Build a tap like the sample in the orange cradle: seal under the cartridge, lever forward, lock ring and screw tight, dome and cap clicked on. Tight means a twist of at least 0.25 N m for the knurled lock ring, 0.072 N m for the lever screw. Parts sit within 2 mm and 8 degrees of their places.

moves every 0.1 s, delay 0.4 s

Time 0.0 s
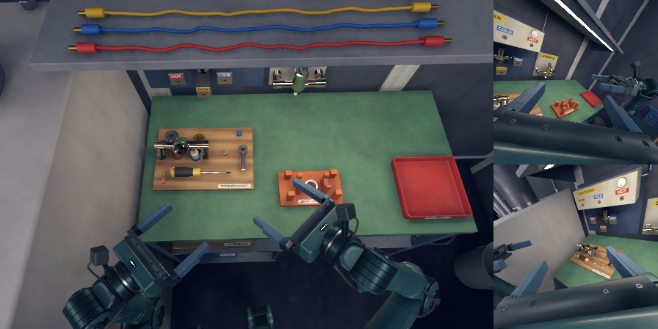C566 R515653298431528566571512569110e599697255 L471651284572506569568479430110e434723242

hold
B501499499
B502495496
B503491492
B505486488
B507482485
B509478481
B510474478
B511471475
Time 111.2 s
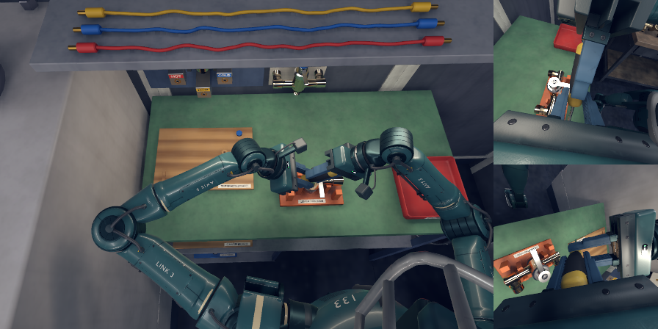C566 R541683322436577500423436500029e630684291 L542688320573569500500500400027e436657284

hold
hold
L496496500
L489490499
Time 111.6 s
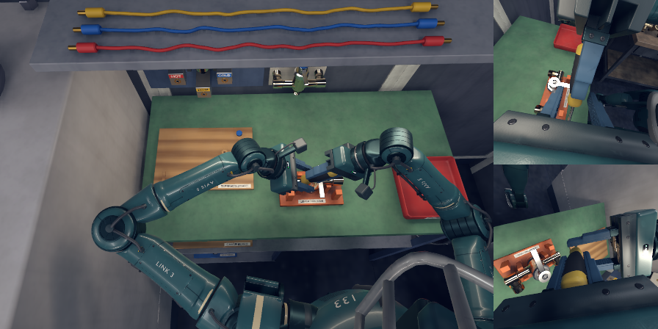C566 R542684322436577500423436500029e630684291 L542688320573568500500500400046e436657284

L481482499
L475476499
R503495503501499496500 L475476500
R508486510502496490500 L481483500
R513479519505492482500 L489490500
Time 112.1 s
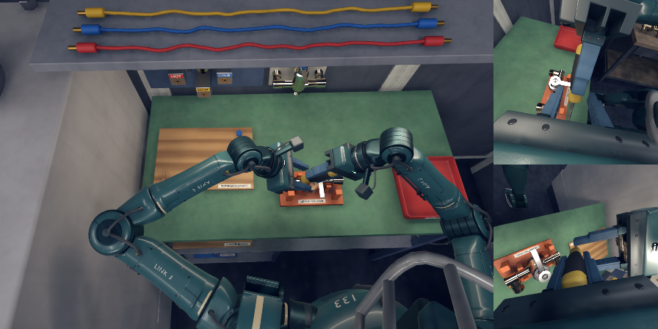C566 R542684322436577500423436500029e630684291 L539685320573569500500500400046e435657282

R517476526507488473500e473432508 L496496499e499499498
R517478528507486468500e467421501 L499499500e501498500
R515486527505485469500e459429493
R512493523504487475500e459449490
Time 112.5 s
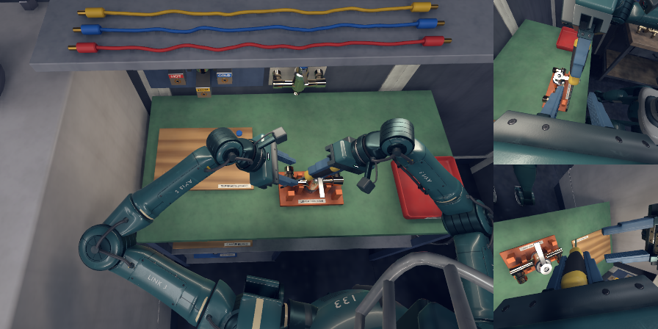C566 R544680325444583499417444495029e629679293 L529676320573569500500500400046e431657276

R508497517503491482500e467470490 L500500500
R504500510502495489500e478485493
R502500504
R501500501501499499500
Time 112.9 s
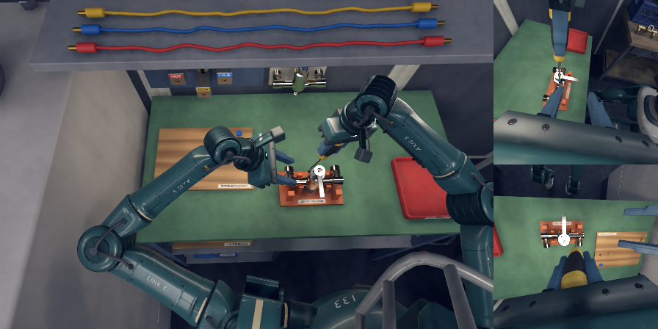C566 R551672336486599498405486473029e614649293 L529675320573569500500500400046e431657275

hold
hold
R500500499500509500500e502495498
R500501498500519500500
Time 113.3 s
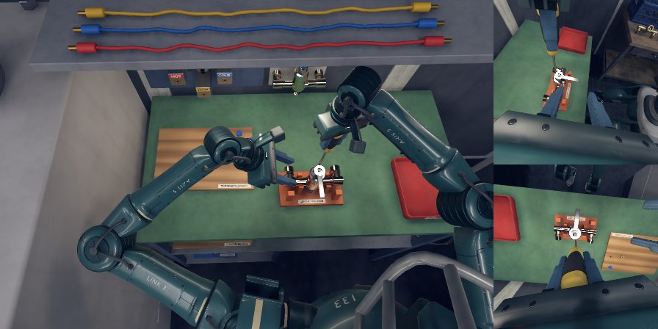C566 R552672340500600500406500466029e604640291 L529675320573569500500500400046e431657275

R501501498500529500500
R501502497500538500500
R502502497500544500500
R502502496500546500500
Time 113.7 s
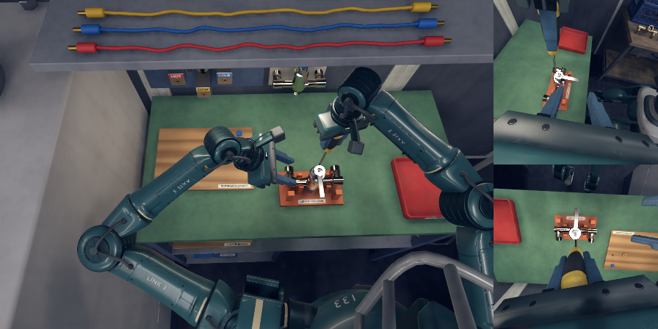C566 R552672340500600500404500471029e605640290 L529675320573569500500500400046e431657275

R501502496500543500500
R501502497500536500500e505495498
R501501498501527500500
R501501499500519500500
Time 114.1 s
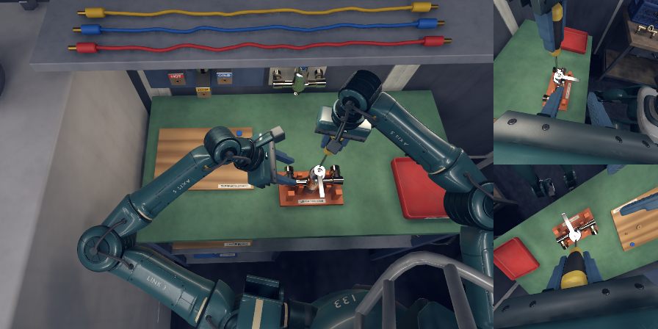C566 R553673338500600500405500532029e607639290 L529675320573569500500500400046e431657275

R500506499500510500500
R500510500500507500500
R500507500500524500500
R500505500500545500500
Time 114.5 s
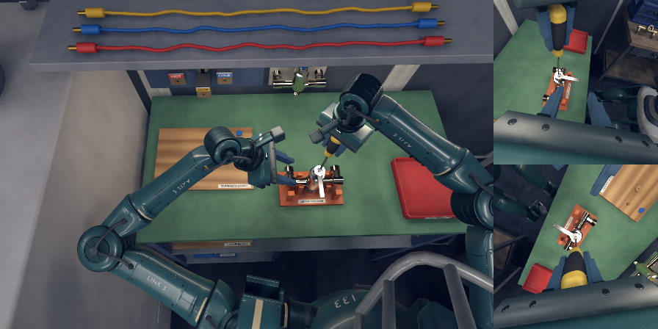C566 R553674337500600500432500573029e609637290 L529675320573569500500500400046e431657275

R500504500500555499500
R500504500500557499500
R500504500500557499500
R500504500500557500500
